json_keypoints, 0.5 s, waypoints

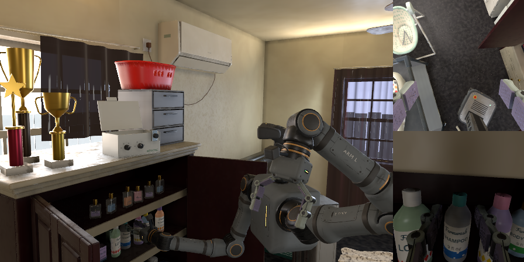R 622 -405 137, 62 -78 4, -79 -62 5, 47. L 303 464 500, 39 19 -90, 48 -88 2, 106. Camera 604 1057 762, -20 -97 -11, -98 20 1
{"right": {"points": [547.2, -311.2, 131.7, 647.8, -384.6, 135.3, 595.2, -425.9, 138.7]}, "left": {"points": [256.9, 440.6, 608.0, 333.7, 408.7, 501.0, 273.0, 519.1, 498.7]}}

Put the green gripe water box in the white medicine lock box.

{"right": {"points": [577.7, -360.3, 126.1, 678.5, -432.0, 140.4, 626.4, -474.0, 140.4]}, "left": {"points": [257.3, 439.5, 608.0, 334.2, 407.7, 501.0, 273.5, 518.1, 498.8]}}
